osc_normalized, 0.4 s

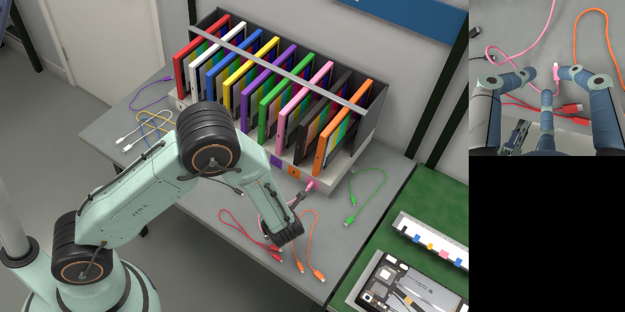R 413 -207 60, 46 31 -83, -40 -76 -51, 33, tips 0 -24 146, 22 12 147, -21 12 147. Base. Camera -185 -526 1205, 48 38 -79, 61 -79 -1

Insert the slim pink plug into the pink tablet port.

[0.017, 0.005, -0.005, -0.189, 0.065, 0.377, 0.52, 0.000, 0.000, 0.000, 0.000, 0.000, 0.000, 0.000, 0.000, 0.000, 0.000, 0.000, 0.000]
